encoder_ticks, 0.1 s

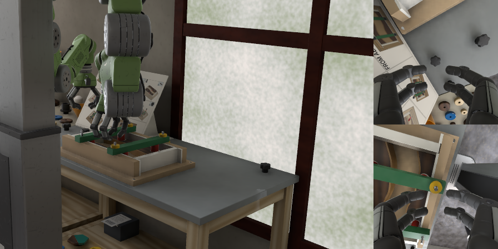R joints -58 -43 49 101 128 138 -10, 211 8 893, 1 0 -100, -96 -26 0, 37, tips 18 -27 130, 18 27 131, -18 23 129, -18 -23 130. L joints 34 1 20 91 120 148 58, 406 420 893, 0 -1 -100, -89 45 0, 33, tips 18 25 130, 18 -24 131, -18 -23 130, -18 24 131. Torso joints 786. Base. Camera -748 -1203 1333, 71 66 -24, 68 -73 4
1390,1561,2608,3202,3499,3613,1937,37,18,-27,130,18,27,131,-18,23,129,-18,-23,130,2440,2063,2278,3085,3411,3737,2709,33,18,25,130,18,-24,131,-18,-23,130,-18,24,131,786,0,0,2048

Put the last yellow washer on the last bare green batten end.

1390,1560,2613,3200,3495,3619,1933,36,18,-26,130,18,26,130,-18,25,130,-18,-26,131,2439,2063,2278,3084,3411,3737,2709,33,18,25,130,18,-24,131,-18,-24,130,-18,23,130,786,0,0,2048
